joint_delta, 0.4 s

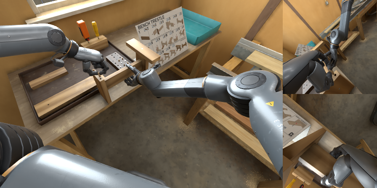R joints 83 12 -112 67 6 -10 -81, 623 246 947, 54 84 -2, 0 -2 -100, 63, tips 17 7 124, 27 87 125, 6 87 124, -16 87 121. L joints 101 114 -112 129 118 -38 -30, 466 319 1055, 0 -5 -100, -68 73 -4, 0, tips 16 -36 107, 25 -53 109, 6 -45 64, -14 -43 57. Torso joints 719. Base. Camera 120 21 1465, 57 17 -80, 29 -96 0

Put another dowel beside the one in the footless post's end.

R500498498498502502501485t505549486i501474497m497484497r496494500 L495477500483509486507500t502494498i500506497m500500500r500500500 B500500500
